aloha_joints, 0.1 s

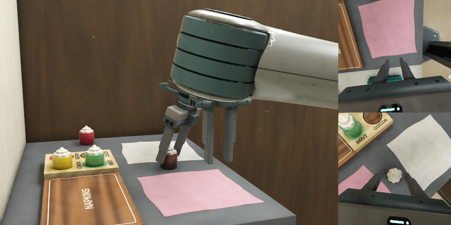R joints 94 29 -97 117 72 -91 111, 595 -124 39, 32 -14 -94, -39 -92 0, 78. L joints 100 37 -85 131 103 -93 33, 436 135 123, 0 0 -100, -87 -49 0, 37. Torso joints 618. Base. Camera 409 924 368, 17 -97 -18, -98 -18 1
[1.747, 0.651, -1.487, 2.283, 1.801, -1.618, 0.581, 0.29, 1.647, 0.513, -1.693, 2.035, 1.259, -1.591, 1.931, 0.61, 0.618, 0.000, 0.000, 0.000]

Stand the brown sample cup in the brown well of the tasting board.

[1.747, 0.651, -1.487, 2.282, 1.800, -1.618, 0.580, 0.29, 1.637, 0.512, -1.697, 2.028, 1.254, -1.586, 1.927, 0.37, 0.618, 0.000, 0.000, 0.000]
